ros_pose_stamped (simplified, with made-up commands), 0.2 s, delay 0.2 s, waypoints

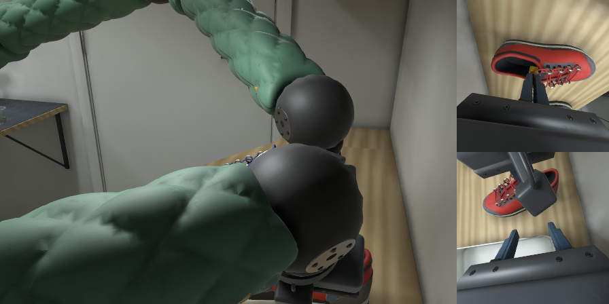R 883 -245 154, 6 57 -82, 99 -10 0, 60. L 898 -107 132, 4 27 -96, -99 11 -1, 4. Base. Camera 862 -610 467, -15 91 -38, 99 15 -1
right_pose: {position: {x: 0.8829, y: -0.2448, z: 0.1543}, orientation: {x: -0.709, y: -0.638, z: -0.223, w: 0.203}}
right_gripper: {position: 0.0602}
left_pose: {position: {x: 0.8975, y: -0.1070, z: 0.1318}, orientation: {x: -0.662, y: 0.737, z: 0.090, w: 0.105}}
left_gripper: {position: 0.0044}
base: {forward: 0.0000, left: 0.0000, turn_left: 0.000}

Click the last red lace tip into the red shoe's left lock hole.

right_pose: {position: {x: 0.8832, y: -0.2457, z: 0.1535}, orientation: {x: -0.709, y: -0.636, z: -0.229, w: 0.201}}
left_pose: {position: {x: 0.8973, y: -0.1086, z: 0.1319}, orientation: {x: -0.662, y: 0.737, z: 0.091, w: 0.104}}
left_gripper: {position: 0.0000}
base: {forward: -0.0001, left: 0.0000, turn_left: 0.000}
